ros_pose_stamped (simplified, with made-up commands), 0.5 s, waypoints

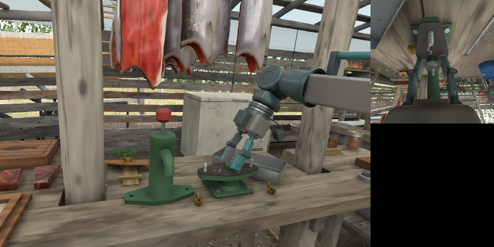R 819 -72 77, 17 42 -89, -92 38 0, 42. Base. Camera 501 384 297, 72 -65 -23, -66 -75 6
pose: {position: {x: 0.8193, y: -0.0723, z: 0.0771}, orientation: {x: -0.541, y: 0.808, z: 0.129, w: 0.194}}
gripper: {position: 0.0421}
base: {forward: 0.0000, left: 0.0000, turn_left: 0.000}

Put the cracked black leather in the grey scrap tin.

pose: {position: {x: 0.8189, y: -0.0723, z: 0.0759}, orientation: {x: -0.541, y: 0.808, z: 0.129, w: 0.193}}
gripper: {position: 0.0161}
base: {forward: 0.0000, left: 0.0001, turn_left: 0.000}
